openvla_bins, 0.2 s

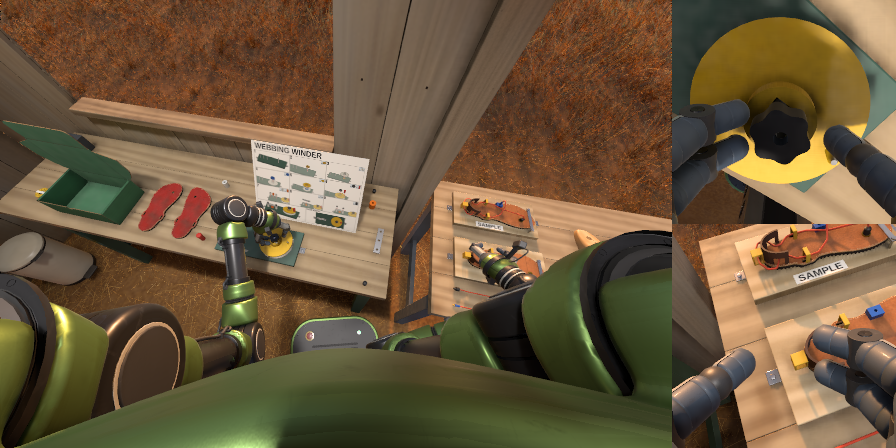R 460 78 688, 36 -29 89, 88 42 -22, 34, tips 0 -26 145, 12 25 146, -12 25 146. L -222 49 830, 0 47 88, 94 -31 16, 44, tips 0 33 146, 12 -29 147, -12 -28 147. Base. Head -4 62. Camera 1636, 0 -47 -88

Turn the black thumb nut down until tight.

128 128 128 128 128 128 69 128 128 128 128 128 128 128 128 128 128 128 128 128 128 128 83 128 128 128 128 128 128 128 128 128 128 128 128 128 128
